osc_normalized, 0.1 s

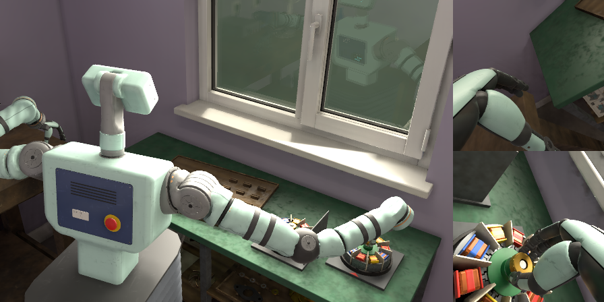R 374 -687 845, 0 0 -100, 92 40 0, 22, tips 14 22 104, 20 57 105, 5 56 105. L 356 457 970, 0 0 -100, -100 0 0, 81, tips 13 10 103, 18 -89 104, 3 -90 105. Base. Camera -833 -640 1782, 82 29 -49, 34 -94 1

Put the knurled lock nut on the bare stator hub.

[0.000, 0.000, 0.000, -0.001, -0.001, -0.320, 0.85, 0.006, 0.063, -0.038, -0.006, -0.031, -0.012, -0.006, -0.031, -0.013, -0.001, 0.002, -0.001, 0.000, 0.000, 0.000, -1.00, 0.000, 0.000, 0.000, 0.000, 0.000, 0.000, 0.000, 0.000, 0.000, 0.000, 0.000, 0.000]
